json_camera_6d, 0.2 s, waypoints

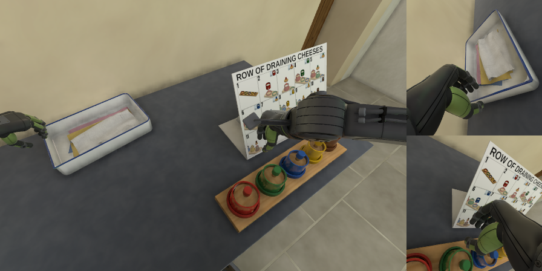R 169 18 520, -2 64 77, 0 -77 64, 28, tips 15 25 124, 21 68 125, 4 68 125, -12 69 122, -27 71 109. L -532 13 591, -15 44 89, -57 69 -44, 28, tips 15 -26 124, 21 -69 125, 4 -69 126, -12 -69 121, -27 -71 109. Base. Head 0 50. Camera 569, 0 -64 -77
{"right": {"position": [0.169, 0.018, 0.520], "rotation": [-1.000, -0.009, -0.014, -0.001, -0.768, 0.640], "gripper": 0.028, "thumb": [0.015, 0.025, 0.124], "index": [0.021, 0.068, 0.125], "middle": [0.004, 0.068, 0.125], "ring": [-0.012, 0.069, 0.122], "little": [-0.027, 0.071, 0.109]}, "left": {"position": [-0.532, 0.013, 0.591], "rotation": [0.805, 0.575, -0.144, -0.573, 0.693, -0.438], "gripper": 0.028, "thumb": [0.015, -0.026, 0.124], "index": [0.021, -0.069, 0.125], "middle": [0.004, -0.069, 0.126], "ring": [-0.012, -0.069, 0.121], "little": [-0.027, -0.071, 0.109]}, "base": [0.000, 0.000, 0.000], "head": [0.000, 0.873]}

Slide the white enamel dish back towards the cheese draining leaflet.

{"right": {"position": [0.169, 0.018, 0.520], "rotation": [-1.000, -0.010, -0.014, -0.001, -0.768, 0.640], "gripper": 0.029, "thumb": [0.015, 0.025, 0.124], "index": [0.021, 0.068, 0.125], "middle": [0.004, 0.068, 0.125], "ring": [-0.012, 0.069, 0.122], "little": [-0.027, 0.071, 0.109]}, "left": {"position": [-0.557, 0.036, 0.573], "rotation": [0.828, 0.548, -0.123, -0.538, 0.711, -0.453], "gripper": 0.028, "thumb": [0.015, -0.026, 0.124], "index": [0.021, -0.069, 0.126], "middle": [0.004, -0.069, 0.126], "ring": [-0.012, -0.069, 0.121], "little": [-0.027, -0.071, 0.109]}, "base": [0.004, -0.004, -0.038], "head": [0.000, 0.873]}
